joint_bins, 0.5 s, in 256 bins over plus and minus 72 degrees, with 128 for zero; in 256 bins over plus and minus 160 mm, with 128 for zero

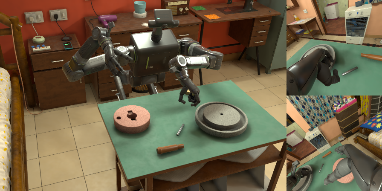R joints 96 75 -18 120 -94 90 -77, 483 -313 301, 49 70 -52, 78 -62 -12, 96, tips 15 -12 123, 21 106 124, 4 106 125, -13 107 122, -28 104 102. L joints 118 4 -78 78 51 -99 115, 663 -50 117, 27 -28 -92, -75 -66 -2, 15, tips 17 -26 106, 17 -69 107, 6 -43 74, -10 -40 66, -21 -39 60. Torso joints 90. Base. Camera 1778 -717 1015, -78 30 -55, 35 94 2

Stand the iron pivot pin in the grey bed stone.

129 128 128 128 128 129 128 255 128 128 128 128 128 128 128 128 128 128 128 128 128 128 128 123 116 114 110 129 139 134 41 128 128 128 128 128 128 128 128 128 128 128 128 128 128 128 127 128 128 128
